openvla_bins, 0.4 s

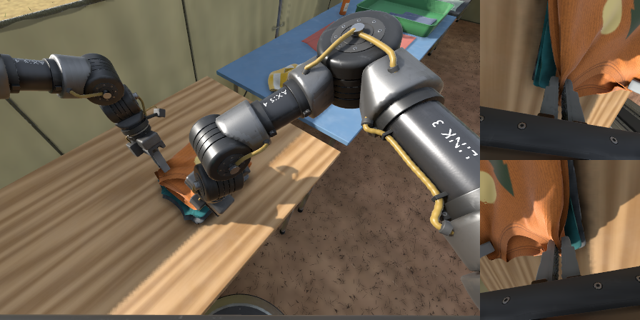R -96 104 601, -27 35 90, 70 71 -6, 6. L -225 20 668, 32 75 58, 69 24 -68, 7. Base. Head 0 52. Camera 1402, 0 -61 -79

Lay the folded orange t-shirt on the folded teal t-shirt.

124 138 133 130 126 129 12 123 136 133 126 129 127 14 128 128 128 128 128
